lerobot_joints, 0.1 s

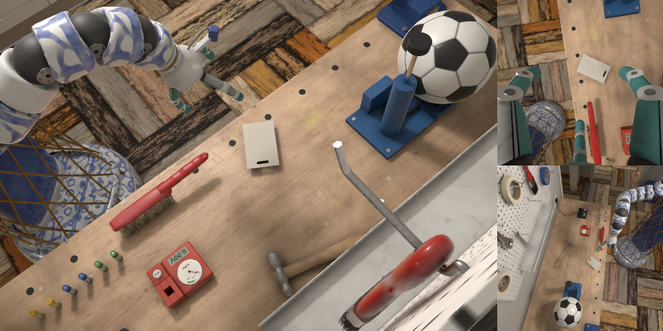R joints -23 9 30 26 68 -32 120, 779 -63 258, 33 26 -91, 15 -96 -22, 128, tips 0 -72 147, 62 36 147, -62 36 147. Torso joints 840. Camera 1002 -622 1055, -14 43 -89, 99 12 -9
{"j1.pos": -23.1, "j2.pos": 8.7, "j3.pos": 30.3, "j4.pos": 25.8, "j5.pos": 67.6, "j6.pos": -32.4, "j7.pos": 120.2, "grip.pos": 90, "thumb_x.pos": 0.0, "thumb_y.pos": -72.1, "thumb_z.pos": 147.1, "index_x.pos": 62.5, "index_y.pos": 36.0, "index_z.pos": 147.3, "middle_x.pos": -62.5, "middle_y.pos": 36.0, "middle_z.pos": 147.3, "t1.pos": 840.4}

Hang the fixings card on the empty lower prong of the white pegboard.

{"j1.pos": -27.9, "j2.pos": 9.5, "j3.pos": 30.1, "j4.pos": 25.2, "j5.pos": 60.8, "j6.pos": -34.0, "j7.pos": 125.4, "grip.pos": 85, "thumb_x.pos": 0.0, "thumb_y.pos": -66.1, "thumb_z.pos": 146.1, "index_x.pos": 58.8, "index_y.pos": 34.2, "index_z.pos": 146.2, "middle_x.pos": -58.8, "middle_y.pos": 34.2, "middle_z.pos": 146.2, "t1.pos": 840.0}
